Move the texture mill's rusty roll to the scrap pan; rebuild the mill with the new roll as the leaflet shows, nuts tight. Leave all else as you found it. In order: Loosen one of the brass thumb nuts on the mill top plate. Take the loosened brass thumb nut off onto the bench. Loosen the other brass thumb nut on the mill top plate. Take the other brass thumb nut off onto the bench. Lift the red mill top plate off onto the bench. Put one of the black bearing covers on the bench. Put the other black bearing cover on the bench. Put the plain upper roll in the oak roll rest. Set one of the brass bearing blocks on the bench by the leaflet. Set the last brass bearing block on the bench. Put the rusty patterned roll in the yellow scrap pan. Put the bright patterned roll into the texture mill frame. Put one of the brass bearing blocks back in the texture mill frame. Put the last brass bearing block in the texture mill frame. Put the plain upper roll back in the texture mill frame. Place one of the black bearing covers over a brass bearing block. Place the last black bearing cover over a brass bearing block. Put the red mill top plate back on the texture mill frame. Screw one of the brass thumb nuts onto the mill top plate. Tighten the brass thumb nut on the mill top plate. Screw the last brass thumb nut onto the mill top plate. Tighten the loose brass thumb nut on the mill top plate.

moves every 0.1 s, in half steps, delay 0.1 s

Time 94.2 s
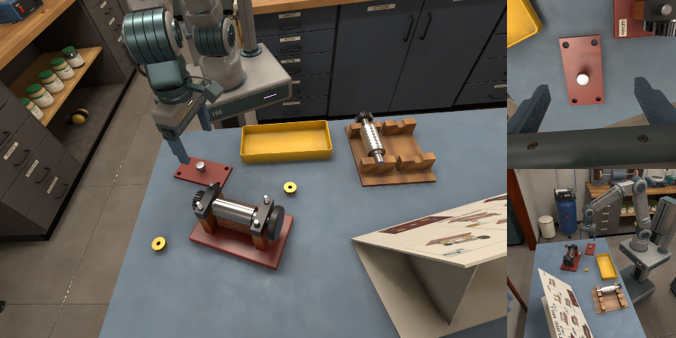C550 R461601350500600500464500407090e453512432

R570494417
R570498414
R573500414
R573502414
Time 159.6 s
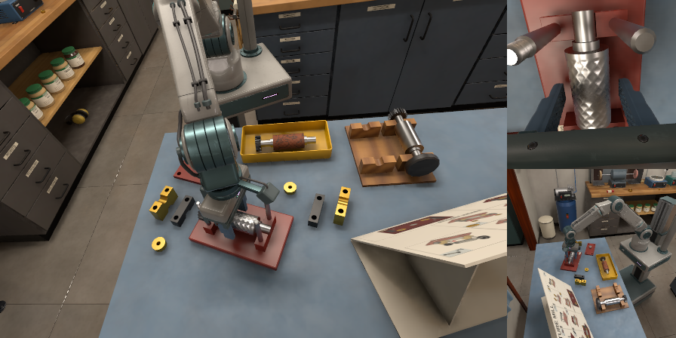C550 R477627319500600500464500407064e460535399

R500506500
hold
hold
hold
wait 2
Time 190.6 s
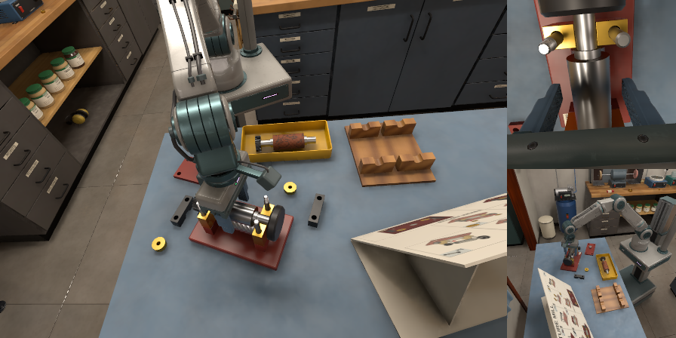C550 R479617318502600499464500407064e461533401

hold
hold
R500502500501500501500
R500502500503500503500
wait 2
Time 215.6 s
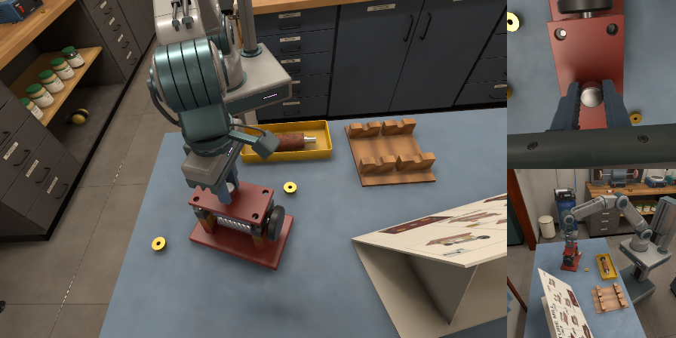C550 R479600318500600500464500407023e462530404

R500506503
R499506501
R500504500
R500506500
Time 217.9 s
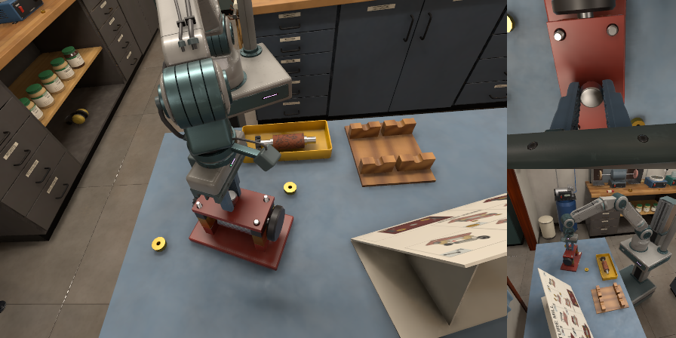C550 R479605318500600500464500407050e462531403

hold
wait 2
R496476501500498500500
R489452500500494500500
R459448496500482500500
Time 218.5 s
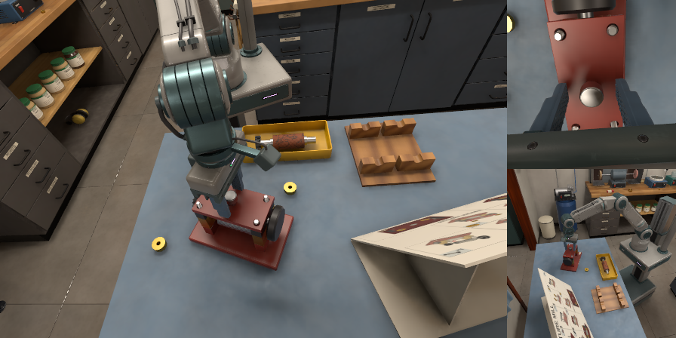C550 R478602318500600500465500406050e461530404

R431470491501468501500
R408506486501458501500
R404536487500454500500
R402556488500454500500
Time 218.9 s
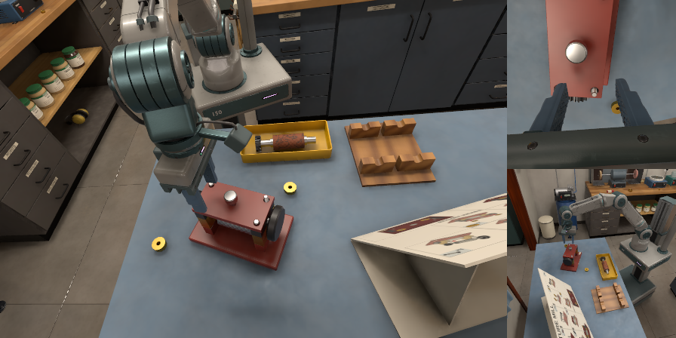C550 R464599316500600500487500401050e453531403

R405560488500456500500
R409562487501458501500
R415564487500460500500
R426568490500466500500
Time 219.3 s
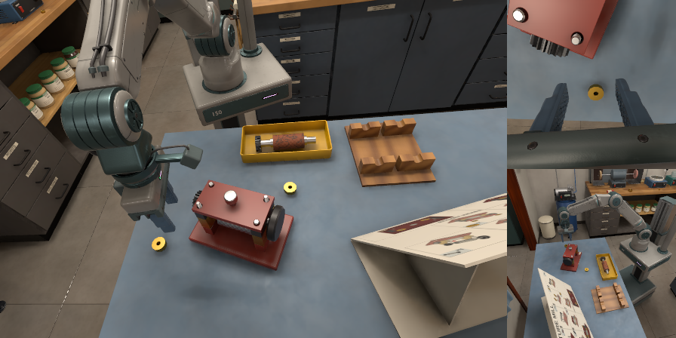C550 R445611314500600501518501402050e443536399

R438572492499472501500
R460568495499480501500
R477558497500488500500
R490534499
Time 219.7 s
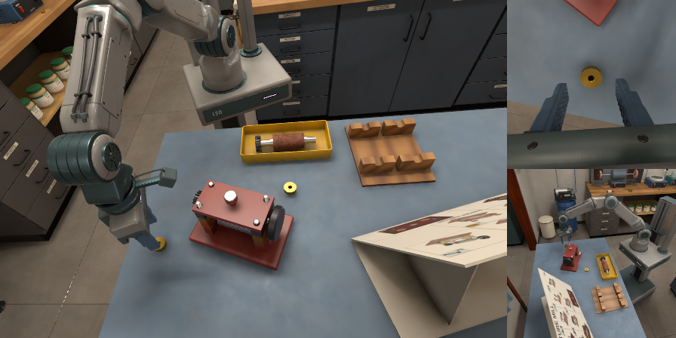C550 R434625312500600500535500406050e437542396

R497514500
hold
hold
hold
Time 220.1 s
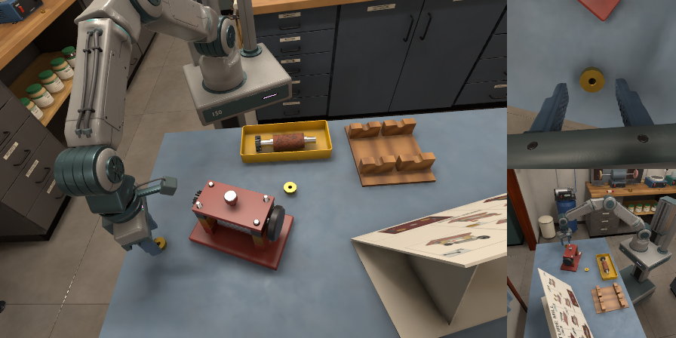C550 R433628312500600500536500407050e437542396

R501516499
R501532499
R501538499
R501528499
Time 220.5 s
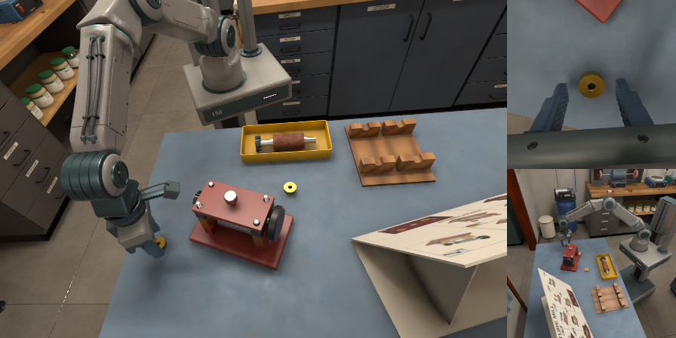C550 R434633312500600500536500407050e437544394

R501516501
hold
hold
hold
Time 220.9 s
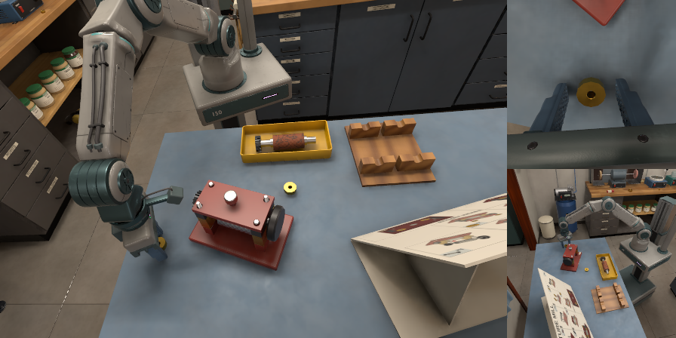C550 R434635312500600500536500407050e437545394

R500500500500500500473
hold
hold
R500500500500500500493
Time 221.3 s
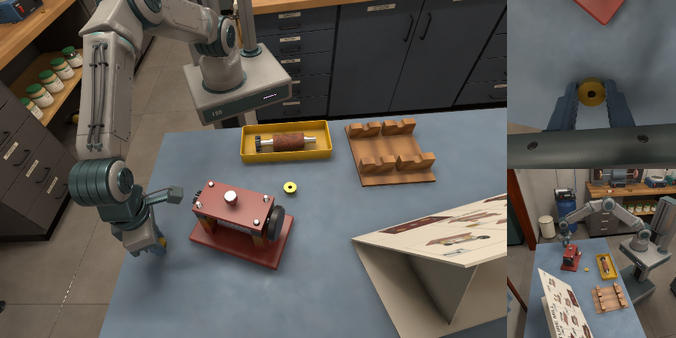C550 R434635312500600500536500407027e437545394

hold
hold
R501476501
R504450501499496501500
R517424503499488501500
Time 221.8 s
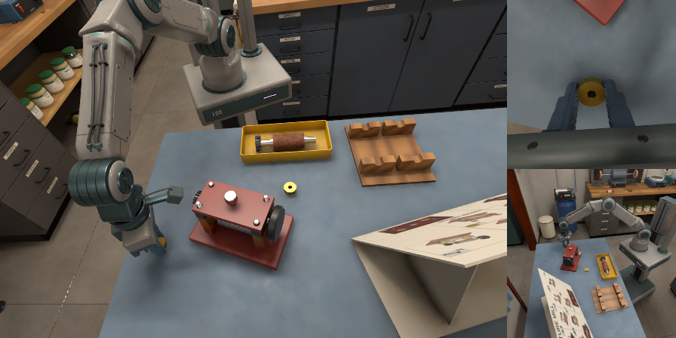C550 R434632312500600500536500407027e437543395

R531416505500480500500
R545416508500470500500
R554418511500460500500
R565424513501452501500
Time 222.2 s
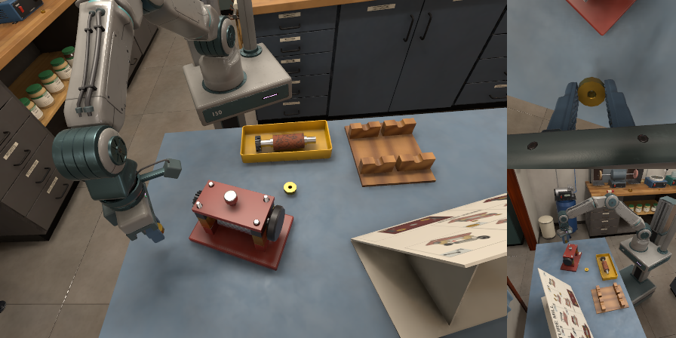C550 R441616313500600499551499414027e441536400

R571428513501448501500
R575430515501448499500
R574432516501448499500
R561444515500456500500
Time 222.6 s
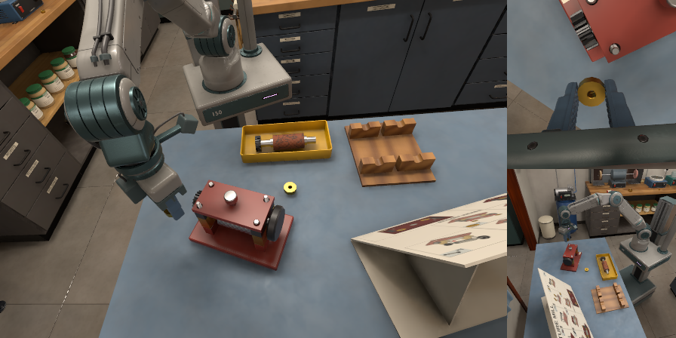C550 R455601316500600500578500438027e445531403

R547460509500466500500
R526478505500482500500
hold
hold
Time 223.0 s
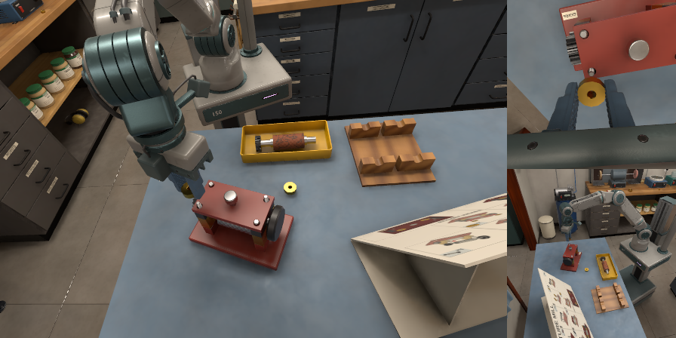C550 R463594318500600499589500455027e447530405

hold
hold
hold
R499500499
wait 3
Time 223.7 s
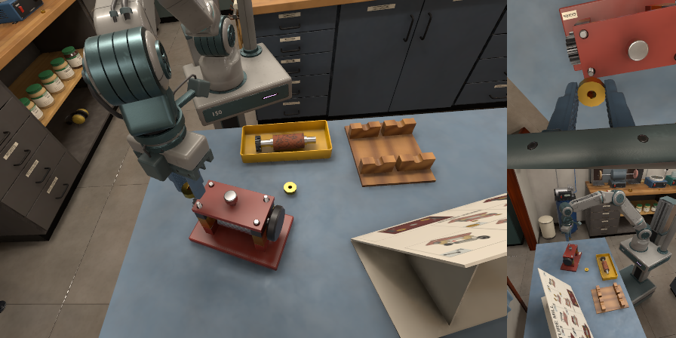C550 R463594318500600499589500454027e447530405

R500514500
R501530501
R501540501
R500536500
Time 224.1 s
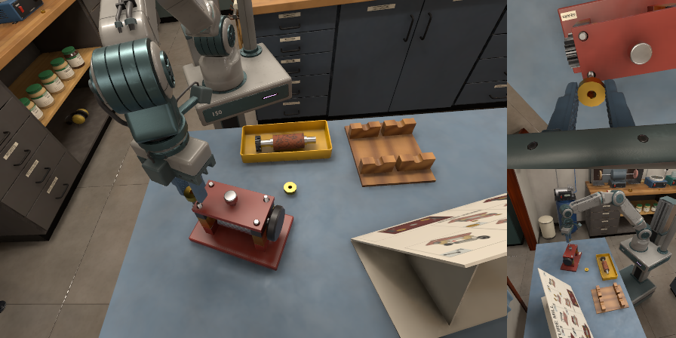C550 R463599318500600499589500454027e447531404

R500522500
hold
hold
hold
hold
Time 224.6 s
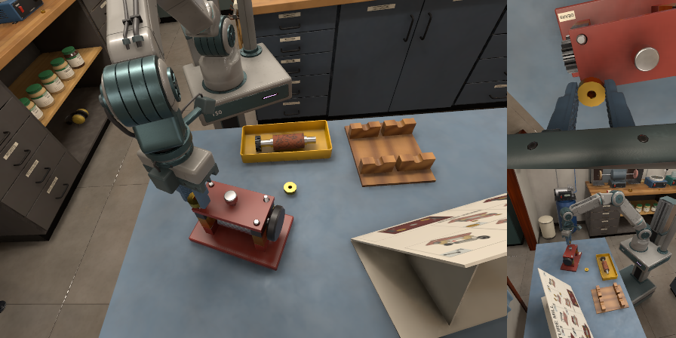C550 R463602318500600499589500454027e447531404

R499502501
R499506501503498500500
R500508500
R501510499
R500510500
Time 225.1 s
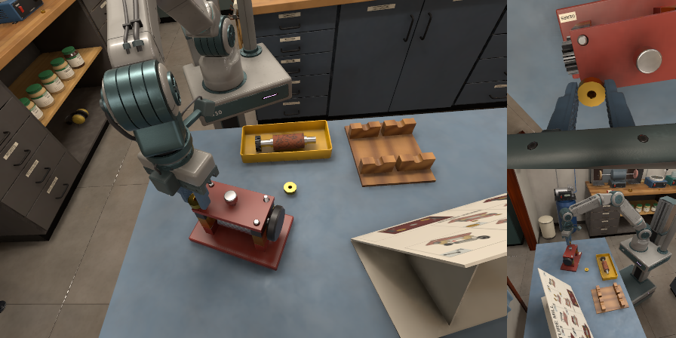C550 R463603318500600501589501455027e447532403

R500512500
R500510500
hold
hold
R501506499499546499500
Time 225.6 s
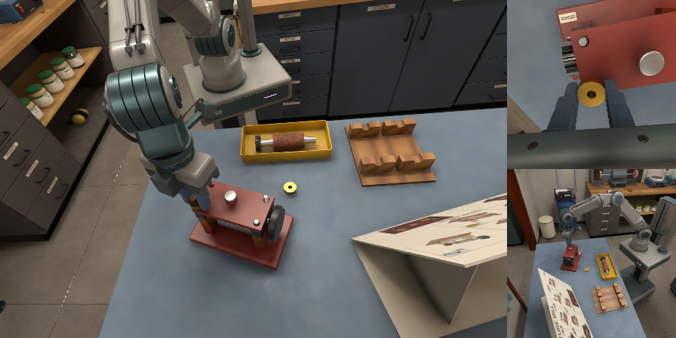C550 R463604318500600501589501455027e447532403

R500506500499592499500
R500506500497618500500
R500506500497618500500
R499504499499620499500
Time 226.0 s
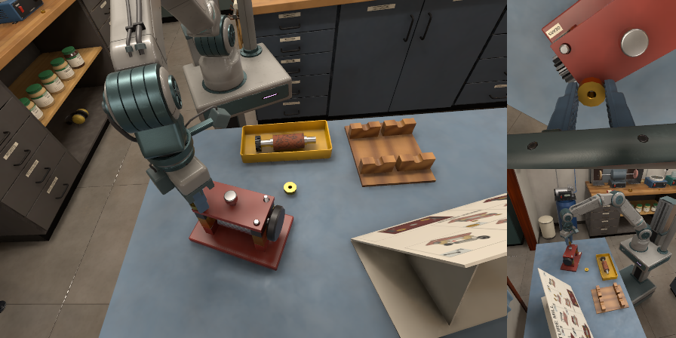C550 R463604318500600500548500412027e451530404

R497504500499620499500
R497504500499620499500
R499504501500620500500
R499502501500620500500
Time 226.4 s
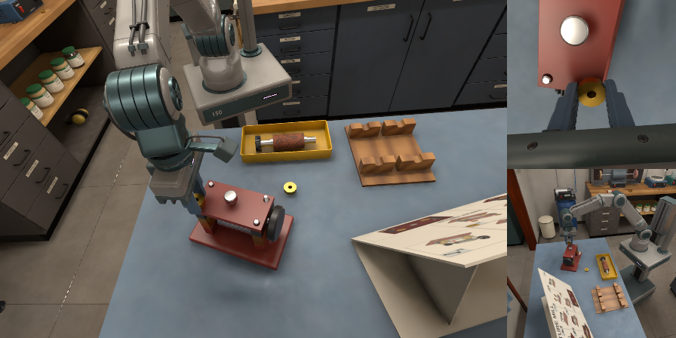C550 R463604318500600500468500405027e456530404

R499502501500618500500
R499502501499618499500
R499502501497620500500
R499502501497620500500
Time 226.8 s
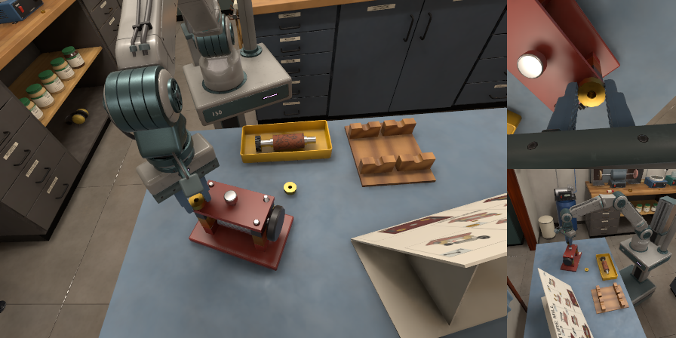C550 R463604318500600500409500458027e461530404

R499500501500620500500
R497500503500620500500
R497500503499620499500
R499500501499618499500
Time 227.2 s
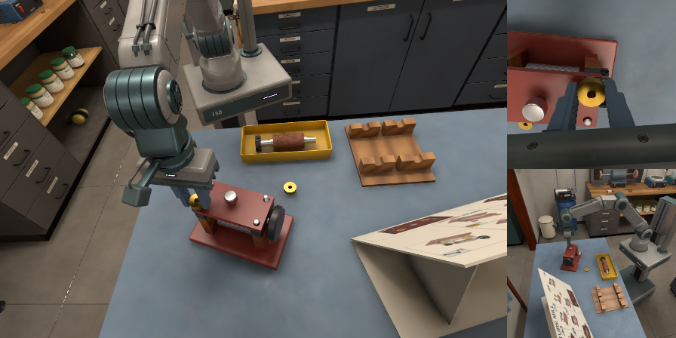C550 R463605318500600500408500539027e466530404

R499500501499618499500
R499498501499618499500
R499498501499618499500
R499498501497618500500
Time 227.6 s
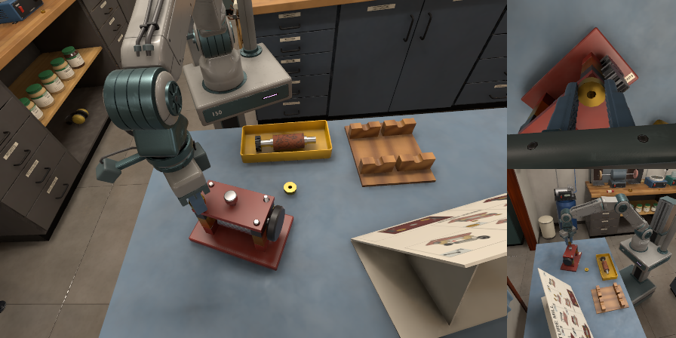C550 R463605318500600501466499594027e471531404

R499498501497618500500
R499498501497618500500
R499496501497618500500
R497496500497618500500
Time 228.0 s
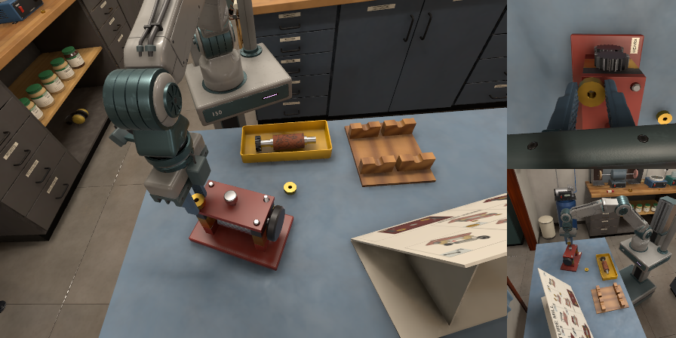C550 R463605318500600501546499589027e476532404

R497496500497612500500
R497496500497572500500
R497496500499530501500
hold
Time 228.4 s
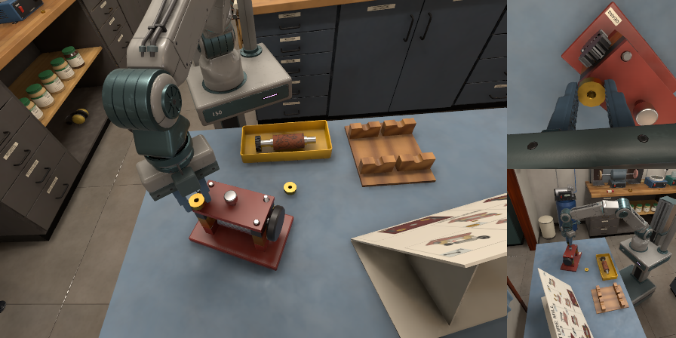C550 R463605318501600501589499545027e479534403

R497496500499500501500
hold
hold
R499498501500500500500
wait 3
R497498500499452501512
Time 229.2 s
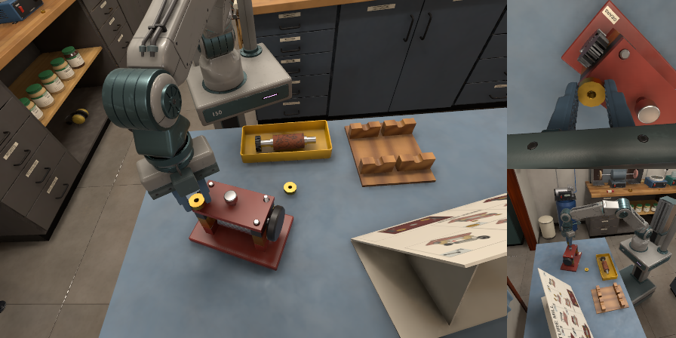C550 R463605318501600501590499543027e479534403

R497496500499406501500
R497496500500382503500
R500500500501382501500
R501502499501382501500
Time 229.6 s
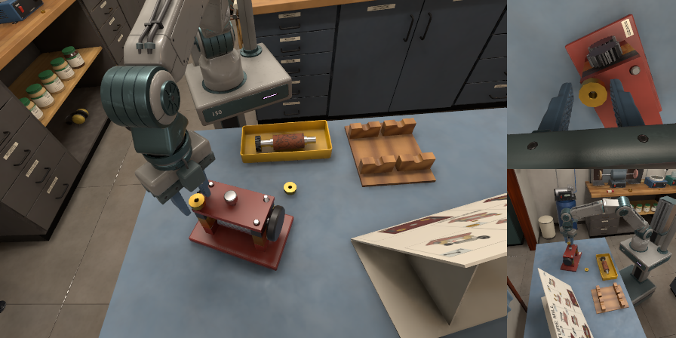C550 R462604318500600500549500587039e474532404

R501500499503382500500
R503498500503382500500
R501500501503382500500
R500500500500382500500
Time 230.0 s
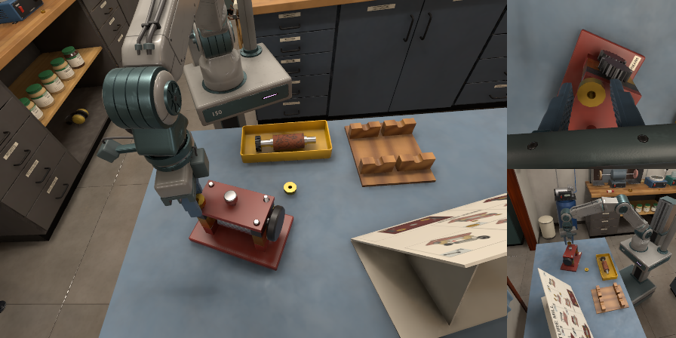C550 R463604318500600501469499595039e469530404

R500502500500384500500
R500500500501384501500
R499500501501382501500
R500500500501382501500
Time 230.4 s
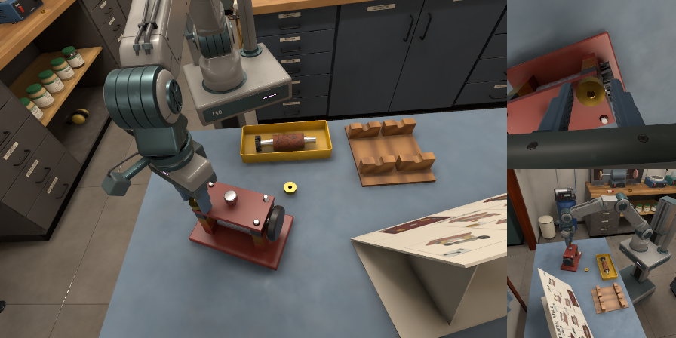C550 R463604318500600500409500542039e464530405

R500500500503382500500
R501500499503382500500
R500500500500382500500
R499500501500384500500
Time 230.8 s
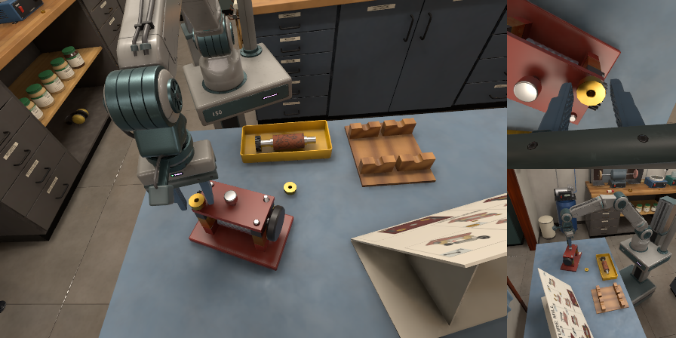C550 R463604318500600501408500461039e459530404

R500500500501384501500
R500500500501382501500
R500500500501382501500
R499498501500382500500
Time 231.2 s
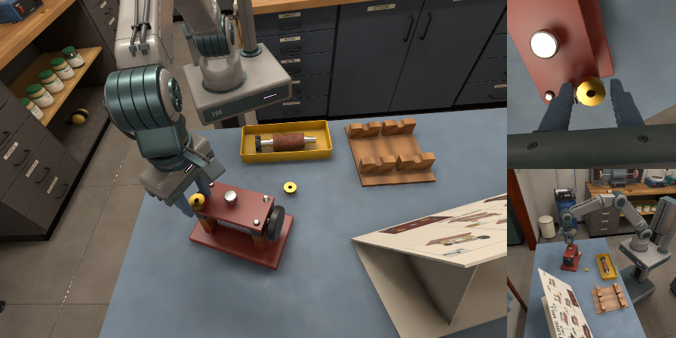C550 R463604318500600500466500406039e455530404

R500500500500382500500
R501502499503382500500
R503500500501382501500
R501502499501384501500
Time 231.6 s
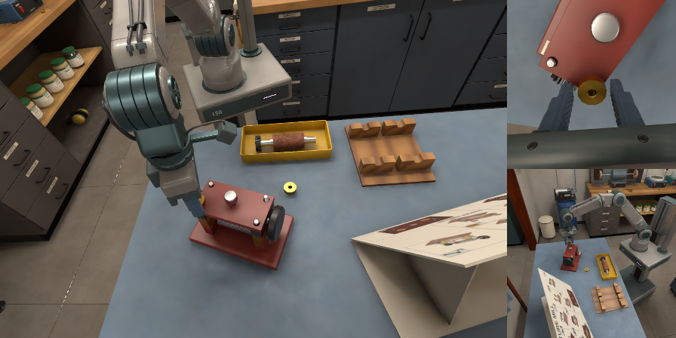C550 R463604318500600500546500411039e450531403

R499500501500390500500
R499500501500428500500
R500500500500470500500
hold
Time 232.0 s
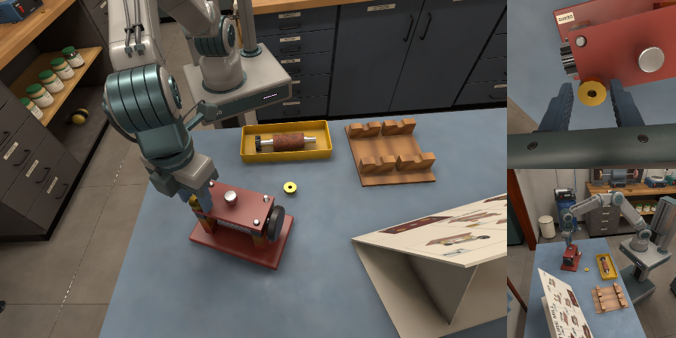C550 R462604318500600500589500455039e446531403

hold
hold
R500500500500546500484
R500500500499592499500
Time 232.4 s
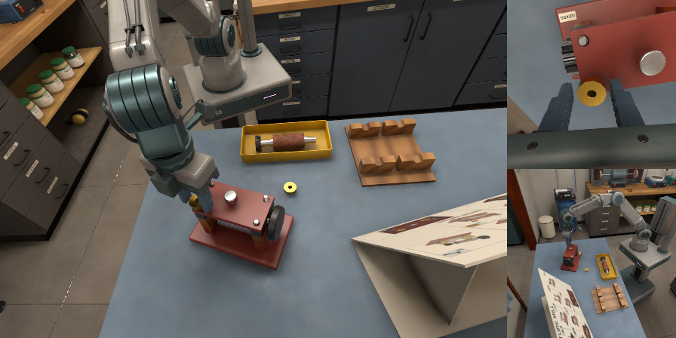C550 R463604318500600500589500454039e447531403

R500498500499616499500
R499498501499618499500
R499498501500618500500
R499498501500618500500
